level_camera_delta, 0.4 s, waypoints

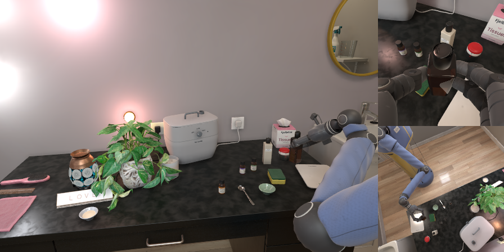R 485 471 1033, -35 65 68, 89 1 45, 35, tips 0 -30 176, 15 28 178, -15 28 178. Camera 670, -1 33 94, 100 4 0

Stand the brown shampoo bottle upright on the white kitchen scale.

R607531526501520499485t500520494i500483495m500484495
